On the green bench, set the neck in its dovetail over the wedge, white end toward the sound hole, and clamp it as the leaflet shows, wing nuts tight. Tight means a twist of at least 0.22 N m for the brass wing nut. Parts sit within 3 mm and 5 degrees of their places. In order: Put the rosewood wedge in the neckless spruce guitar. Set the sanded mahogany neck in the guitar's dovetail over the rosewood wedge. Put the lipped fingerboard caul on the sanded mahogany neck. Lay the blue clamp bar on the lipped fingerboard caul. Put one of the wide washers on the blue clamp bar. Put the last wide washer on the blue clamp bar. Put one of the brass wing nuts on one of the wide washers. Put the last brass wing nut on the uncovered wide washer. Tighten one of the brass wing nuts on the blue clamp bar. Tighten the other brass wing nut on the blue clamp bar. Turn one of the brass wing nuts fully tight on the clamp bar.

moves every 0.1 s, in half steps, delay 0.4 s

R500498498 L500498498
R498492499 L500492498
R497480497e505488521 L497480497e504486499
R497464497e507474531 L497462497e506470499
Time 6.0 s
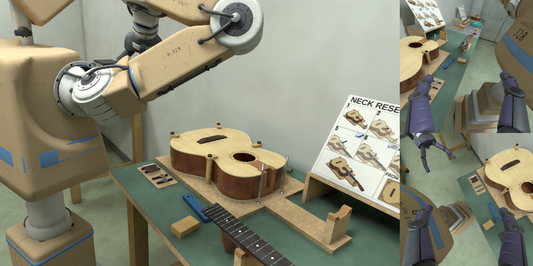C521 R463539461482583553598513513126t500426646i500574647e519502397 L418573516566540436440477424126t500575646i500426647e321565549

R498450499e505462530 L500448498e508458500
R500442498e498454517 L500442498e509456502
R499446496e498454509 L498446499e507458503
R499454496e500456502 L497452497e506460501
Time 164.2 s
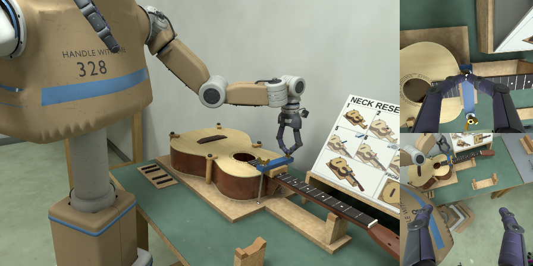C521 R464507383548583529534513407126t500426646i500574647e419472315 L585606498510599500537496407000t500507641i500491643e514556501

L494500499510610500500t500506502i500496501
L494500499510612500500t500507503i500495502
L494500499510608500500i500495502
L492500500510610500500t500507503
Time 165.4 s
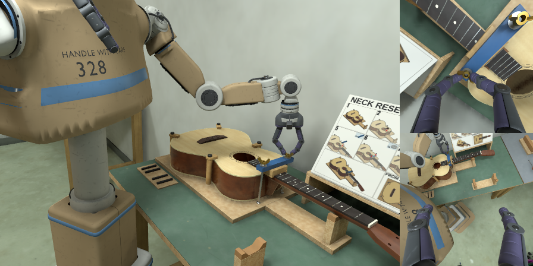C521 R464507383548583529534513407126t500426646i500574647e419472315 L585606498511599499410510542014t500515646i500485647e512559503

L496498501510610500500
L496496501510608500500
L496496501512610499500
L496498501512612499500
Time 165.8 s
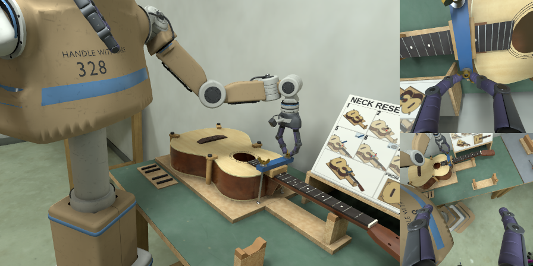C521 R464507383548583529534513407126t500426646i500574647e419472315 L585606497511599499467504594014t500515646i500485647e514557504

L496498501512610499500
L496496501511610502500
L496496501511608502500e519472518
L497496503510610500500e510484510
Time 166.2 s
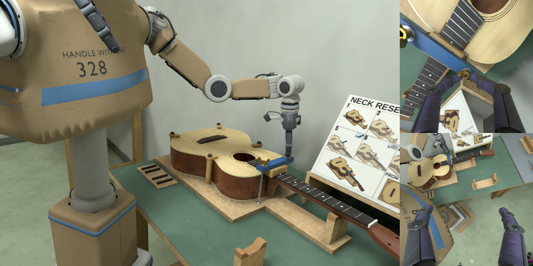C521 R464507383548583529534513407126t500426646i500574647e419472315 L585606497511599499543496590014t500516646i500485647e518552506

L496496501510610500500e503496503
L496496501512608499500e502498501
L496496501510596498500e500498500
L496496501502522500500
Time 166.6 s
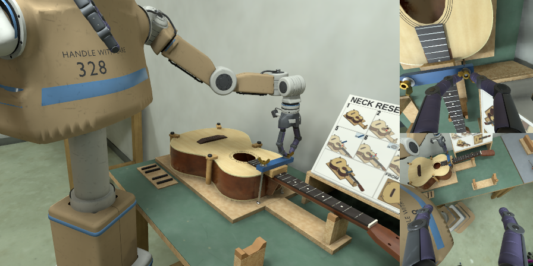C521 R464507383548583529534513407126t500426646i500574647e419472315 L585606497510600499595491531014t500516646i500485647e522547510

L496496501494446499500
L496496501494438499500
Lt500502500i500498500
L496496501500494500500
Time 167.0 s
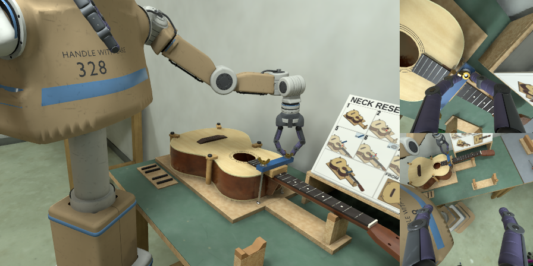C521 R464507383548583529534513407126t500426646i500574647e419472315 L585606497510600499597490478014t500516646i500485647e522547510

hold
L496496501500492500500t500505500i500495500
L496494501496456499500t500515500i500485500
L496494499492416500500
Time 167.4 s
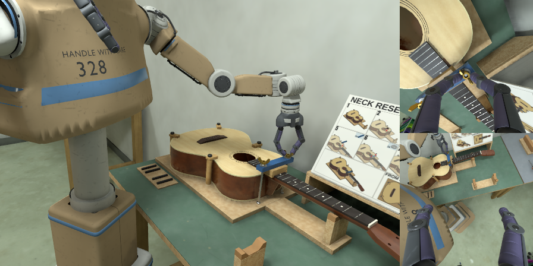C521 R464507383548583529534513407126t500426646i500574647e419472315 L585606498510600499599490505016t500517646i500484647e520549508

L496494499488394501500
L496494501488390501500
L496494501490390500500
L496496499490390500500
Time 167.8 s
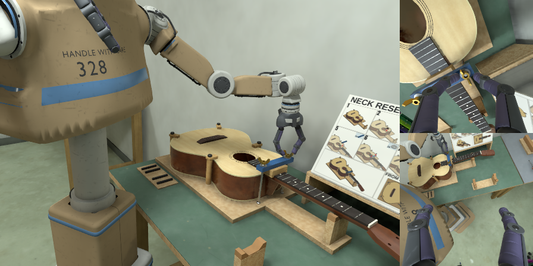C521 R464507383548583529534513407126t500426646i500574647e419472315 L585606498510600499593491535039t500529646i500473647e519551507

L496498499490392500500
L496498501490390500500
L498496500490390500500
L498496500487388499500
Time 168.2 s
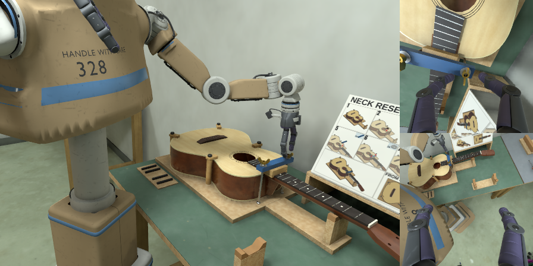C521 R464507383548583529534513407126t500426646i500574647e419472315 L585606497510600499540497592047t500532646i500469647e515556504

L498496500487388499500
L498498500490390500500
L496498501490392500500
L497498503490392500500
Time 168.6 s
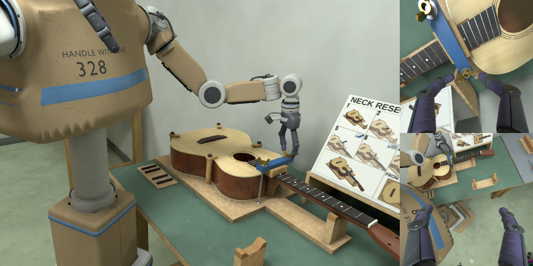C521 R464507383548583529534513407126t500426646i500574647e419472315 L585606497510599499462505592047t500532646i500469647e512558503

L496496501488390501500
L498496500488390501500
L498496500490390500500
L499498502490390500500
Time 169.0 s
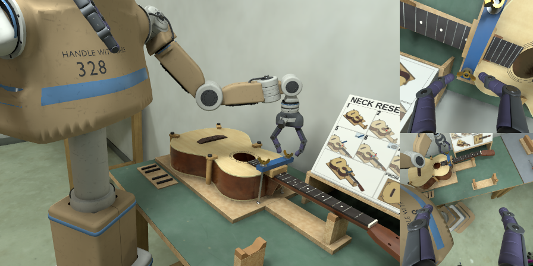C521 R464507383548583529534513407126t500426646i500574647e419472315 L585606497511599499407510536047t500532646i500469647e511559503

L498498500490390500500
L498498500488390501500
L496496501488392501500
L496496501490392500500
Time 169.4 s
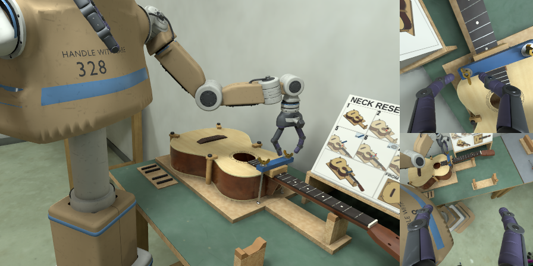C521 R464507383548583529534513407126t500426646i500574647e419472315 L585606498511599499410509458047t500532646i500469647e512559502

L496496501490392500500
L498496500490388500500
L498496500488388501500
L498498500488390503500e527466473
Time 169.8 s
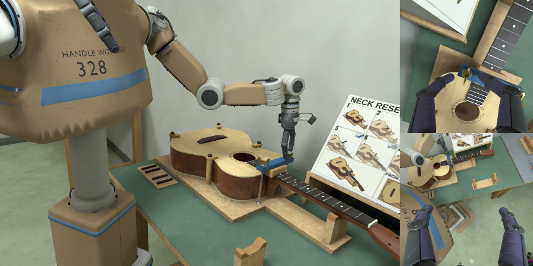C521 R464507383548583529534513407126t500426646i500574647e419472315 L585606497510599499466503406047t500532646i500469647e514557501

L496498501490390502500
L496496501490390502500
L496496501490390500500e515474478
L496496501490390500500e507484488
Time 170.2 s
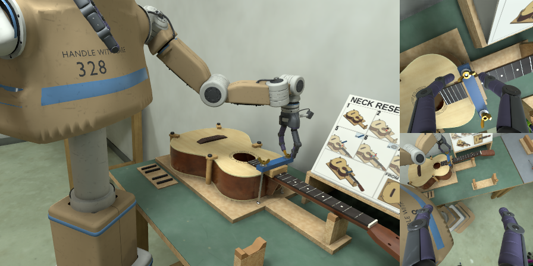C521 R464507383548583529534513407126t500426646i500574647e419472315 L585606497510599499545494411047t500532646i500469647e517552498

L496496501490390502500e503494495
L496496501490396502500e502498500
L496496501494434499500
hold
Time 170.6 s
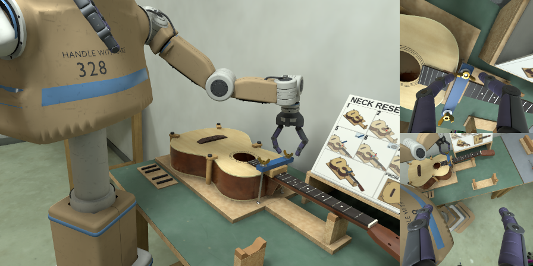C521 R464507383548583529534513407126t500426646i500574647e419472315 L585606497510599499595490470047t500532646i500469647e520548495

L496496501498496500500
hold
hold
hold
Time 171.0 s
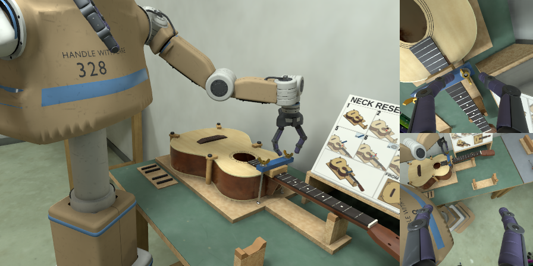C521 R464507383548583529534513407126t500426646i500574647e419472315 L585606497510599500598490519047t500532646i500469647e520548495

hold
L497496503
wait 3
L497498503502510500500t500488500i500512500
L495500503504524499500
L495500503506558499500t500488500i500513500
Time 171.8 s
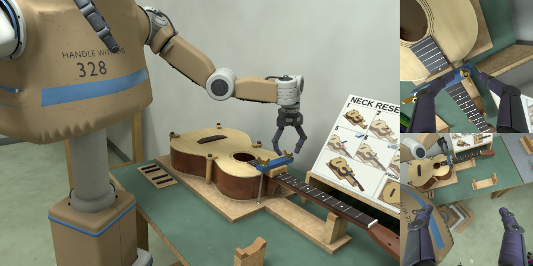C521 R464507383548583529534513407126t500426646i500574647e419472315 L585606498510600499598491519047t500532646i500469647e521548495

L496498501508590498500t500496499i500507498
L497498503510606500500t500488496i500519493
L496498501512610499500t500496499i500506498
L498496500510610498500t500490497i500515495
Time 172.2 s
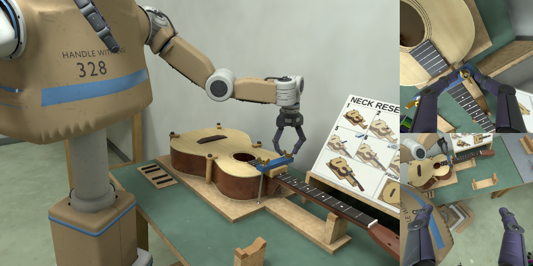C521 R464507383548583529534513407126t500426646i500574647e419472315 L585606498510600500600490499025t500521646i500479647e520550496

L498496500510610498500t500491497i500514495
L496496501510610498500t500494498i500510496
L496496501510610500500t500497500i500505499
L496496501510608500500t500501501i500502500
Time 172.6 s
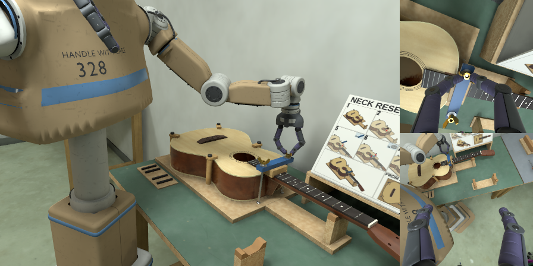C521 R464507383548583529534513407126t500426646i500574647e419472315 L585606498510600500570493429010t500514644i500488645e516554500

L496498499510608498500t500502501i500499501
L496500501510610498500t500504501i500497501
L496500501512610499500t500505502i500495502
L494500501512608499500i500495502
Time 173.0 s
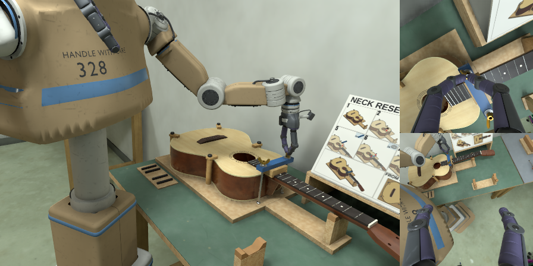C521 R464507383548583529534513407126t500426646i500574647e419472315 L585606498510600500499500400001t500510644i500493644e513557502

L494500501510608500500t500504502i500495502
L494500501511610502500
L495500503511610502500t500506502i500496501
L495500503510608500500t500506501
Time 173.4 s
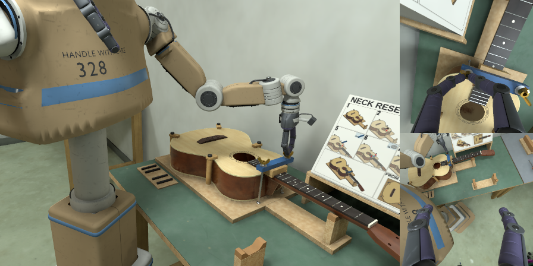C521 R464507383548583529534513407126t500426646i500574647e419472315 L585606498511599500428508431006t500512644i500489645e512559503

L497500503510610500500t500504501
L499498502510610500500
L499498502510610500500i500499500
L498498500510610500500e518482506
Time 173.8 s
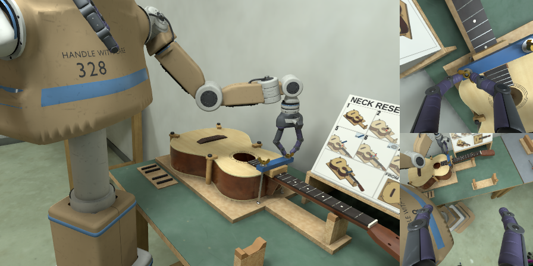C521 R464507383548583529534513407126t500426646i500574647e419472315 L585606498511599500401511503016t500517646i500484647e511560503

L498498500510608500500
L498498500510610500500
L496496501512610499500t500499499
L496496501512610499500
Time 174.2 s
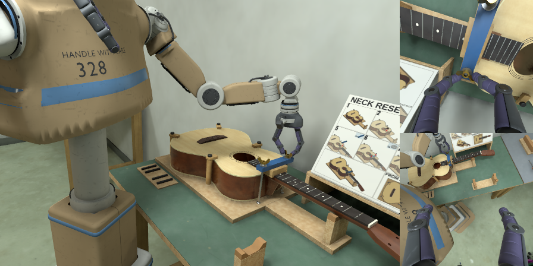C521 R464507383548583529534513407126t500426646i500574647e419472315 L585606498511599499433508574020t500519647i500483647e513558503

L496496501512612499500t500498499i500501499
L496498501510612500500
L496498501511608502500
L494496501513608501500
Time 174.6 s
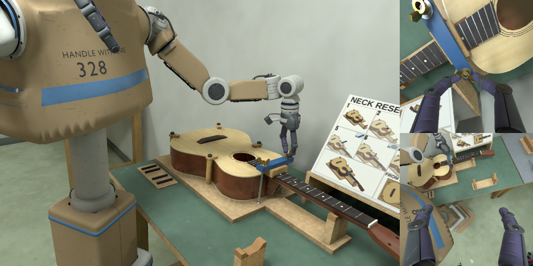C521 R464507383548583529534513407126t500426646i500574647e419472315 L585606498511599499504500600020t500519646i500482647e516554505

L494496501512610499500i500501500e516476517
L495496503510608500500e508488508
L497496503510610500500e505492505
L497496503510610500500i500501501e502496501
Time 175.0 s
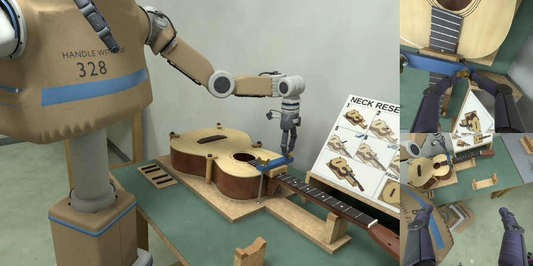C521 R464507383548583529534513407126t500426646i500574647e419472315 L585607498510599500575493566019t500518646i500483646e521548509

L497496503510602500500e500498500
L497498503508564498500
L497498503504526499500
hold
